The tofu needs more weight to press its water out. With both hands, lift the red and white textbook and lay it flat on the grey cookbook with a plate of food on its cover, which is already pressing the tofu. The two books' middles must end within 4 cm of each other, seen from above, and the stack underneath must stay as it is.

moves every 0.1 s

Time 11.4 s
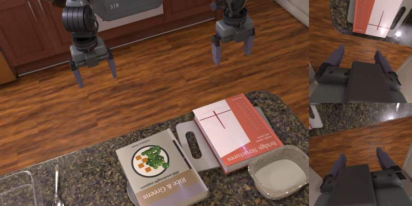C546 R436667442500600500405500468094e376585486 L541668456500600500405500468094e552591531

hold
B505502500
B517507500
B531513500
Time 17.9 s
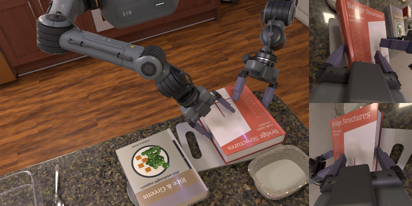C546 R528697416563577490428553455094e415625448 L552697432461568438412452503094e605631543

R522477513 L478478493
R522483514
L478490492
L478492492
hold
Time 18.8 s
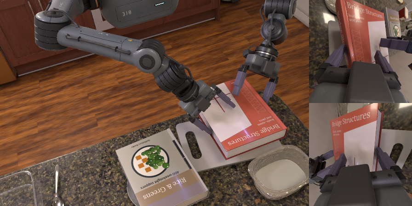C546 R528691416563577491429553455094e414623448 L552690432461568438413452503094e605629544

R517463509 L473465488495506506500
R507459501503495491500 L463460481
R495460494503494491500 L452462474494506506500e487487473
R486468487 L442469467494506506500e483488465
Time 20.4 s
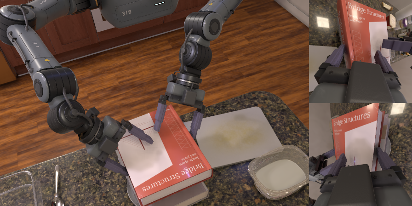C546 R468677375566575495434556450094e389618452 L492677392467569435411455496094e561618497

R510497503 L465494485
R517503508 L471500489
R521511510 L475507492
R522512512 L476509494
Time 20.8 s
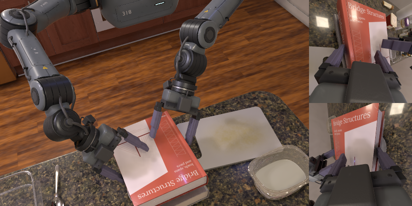C546 R466683374566575495434556450094e389621451 L489682390467569435411455496094e557621494

R523508512 L477506494e503522496
R522504511 L477502493
R522501511 L477499492
R522500511 L477497492
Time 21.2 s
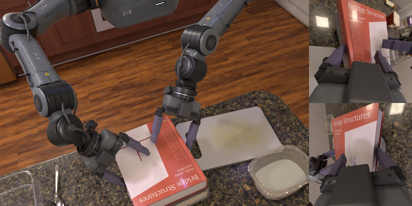C546 R466687374567575495434556450094e389624450 L490687390467569435411455496094e558626493

R522500511 L476497493
R522499512 L476496493
R523499512 L476495494
Re503506498
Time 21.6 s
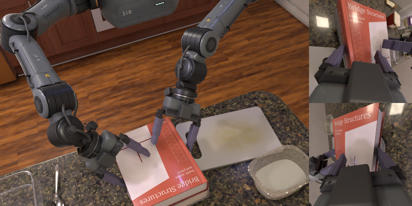C546 R466688373566575495434556450094e389624450 L490688390468569435411455496094e558627493

R522499513 L476495495
hold
hold
R504499504 L494495503
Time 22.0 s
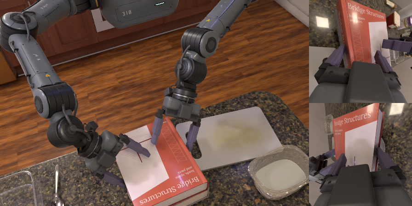C546 R466687373567574496434556449094e389623450 L489688390467568435411454497094e558627493

R488498497 L510494511e532506515
R481492492 L520491512e531502516
R480485494 L518486511e523494515
R484475500 L509475512
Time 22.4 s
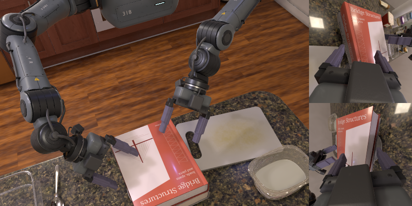C546 R460684372571570500440561448094e388624450 L495684395460564434414450503094e569626499

R484467506 L504467515
R484462515 L499463521
R484463521 L494464525e509478514
R487472521 L492472523e506481512
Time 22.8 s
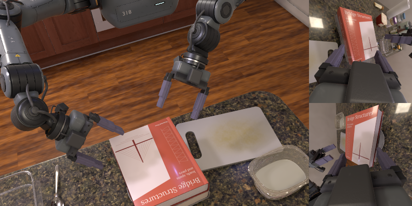C546 R453669378572570500440561448094e379616456 L495668404460563434414449504094e574618505

R491483517 L493483518e503487508
R496492510 L496492509
R499497503
hold
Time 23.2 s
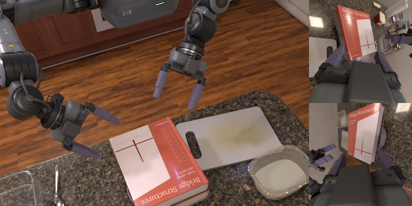C546 R450664382571570500440561448094e374613459 L494664408460564434414449504094e575615507

L500500500
hold
hold
hold
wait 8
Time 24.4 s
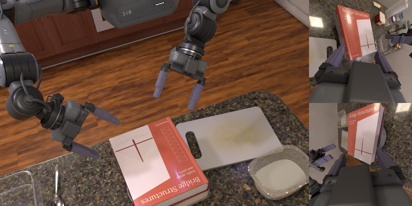C546 R450664382571570500440561448094e374613459 L494664408460564434414449504094e575615507

hold
hold
hold
hold
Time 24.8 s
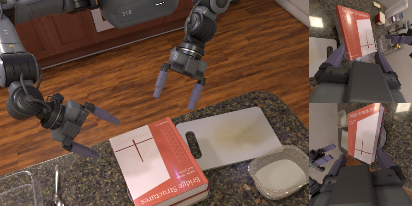C546 R450664382571570500440561448094e374613459 L494664408460564434414449504094e575615507

done
